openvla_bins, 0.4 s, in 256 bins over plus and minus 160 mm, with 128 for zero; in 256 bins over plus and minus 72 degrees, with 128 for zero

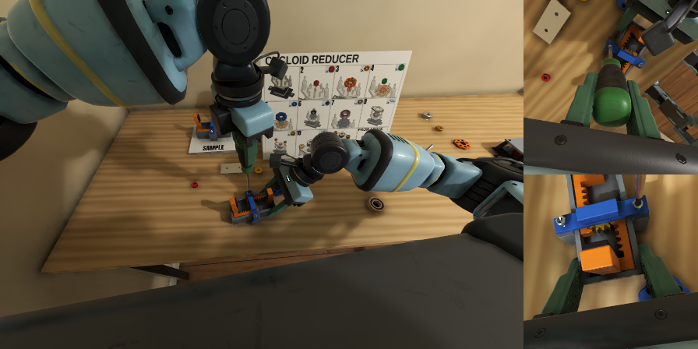R 18 77 486, -59 60 55, -29 -79 55, 56. L -33 -44 351, -1 58 82, 55 68 -48, 29. Base. Camera 466, 0 -57 -82

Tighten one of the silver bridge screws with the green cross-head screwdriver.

128 128 128 128 128 128 106 128 123 122 128 121 117 0 128 128 128
